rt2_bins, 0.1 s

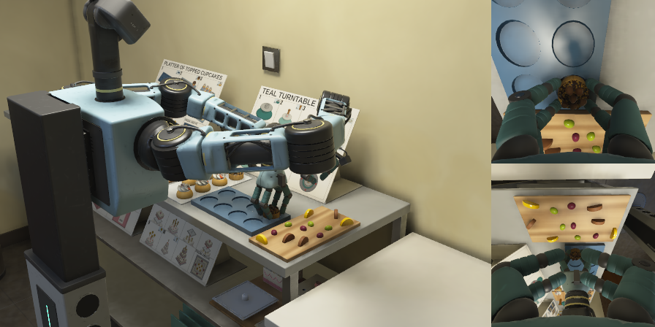R 480 -238 166, 0 28 -96, -100 -1 0, 18, tips 19 -17 109, 19 17 109, -19 17 109, -19 -17 109. L 471 -96 30, 0 0 -100, 100 1 0, 33, tips 19 25 131, 19 -25 131, -19 -24 131, -19 24 131. Base. Camera -552 -1180 774, 60 70 -37, 76 -65 -1

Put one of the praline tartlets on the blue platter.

0 128 128 128 128 128 128 212 128 128 128 128 128 128 128 128 128 128 128 128 128 128 128 128 128 128 167 128 130 128 128 127 128 128 127 128 128 130 128 128 128 128
